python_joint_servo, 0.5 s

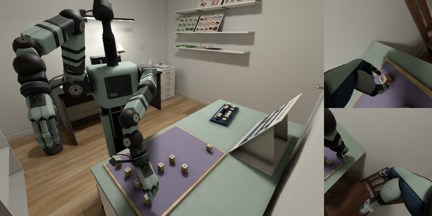R joints 165 -13 -38 115 -39 -18 -2, 482 -294 302, 0 0 -100, 100 0 0, 81, tips 13 -10 103, 18 89 104, 3 90 105, -11 90 102. L joints 92 -23 67 28 61 11 -30, 629 -86 51, 0 1 -100, -100 -9 0, 17, tips 13 -19 104, 13 -60 105, 5 -37 62, -8 -33 55. Torso joints 692. Base. Camera 945 -213 561, -77 46 -45, 52 86 -1
right.servo_j([2.876, -0.234, -0.657, 2.003, -0.678, -0.320, -0.040])
right.gripper.move(0.081)
right.move_thumb(0.013, -0.010, 0.103)
right.move_index(0.018, 0.089, 0.104)
right.move_middle(0.003, 0.090, 0.105)
right.move_ring(-0.011, 0.090, 0.102)
left.servo_j([1.597, -0.406, 1.174, 0.494, 1.067, 0.196, -0.524])
left.gripper.move(0.017)
left.move_thumb(0.013, -0.019, 0.104)
left.move_index(0.013, -0.060, 0.105)
left.move_middle(0.005, -0.037, 0.062)
left.move_ring(-0.008, -0.033, 0.055)
torso.move(0.692)
base.move(0.000, 0.000, 0.000)

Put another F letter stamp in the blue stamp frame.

right.servo_j([2.876, -0.233, -0.657, 2.005, -0.678, -0.318, -0.042])
left.servo_j([1.544, -0.401, 1.247, 0.458, 1.050, 0.278, -0.602])
left.gripper.move(0.008)
left.move_thumb(0.013, -0.024, 0.104)
left.move_index(0.013, -0.054, 0.106)
left.move_middle(0.005, -0.037, 0.063)
left.move_ring(-0.008, -0.034, 0.055)
